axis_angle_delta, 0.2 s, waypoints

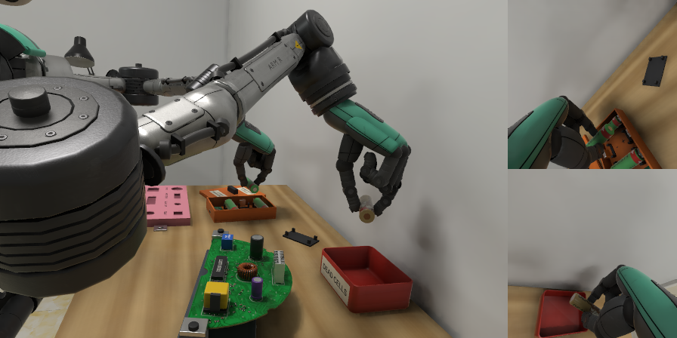R 659 -137 928, -1 -1 -100, 88 -47 0, 5, tips 15 33 124, 16 61 125, 7 45 63, -10 43 56, -22 42 50. L 565 163 875, -3 31 -95, -99 -10 0, 4, tips 16 -33 124, 16 -59 125, 7 -45 63, -10 -43 56, -22 -42 51. Base. Camera 420 -532 1071, 20 95 -23, 98 -20 6

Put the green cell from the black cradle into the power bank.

right position: -0.1 0.0 0.0; rotation: -0.17 -0.35 0.92 0.9; gripper: 0.0; thumb: 0.2 1.4 -0.5; index: 0.2 -1.5 -0.5; middle: 0.0 0.0 0.0; ring: 0.0 0.0 0.0; little: 0.1 -0.1 0.1
left position: -0.2 0.1 -1.0; rotation: 0.51 0.55 -0.66 0.2; gripper: 0.0; thumb: 0.1 -1.4 -0.4; index: 0.2 1.4 -0.5; middle: 0.0 0.0 0.0; ring: 0.0 0.0 0.0; little: 0.0 0.0 0.0
base: 0.0 0.0 0.0
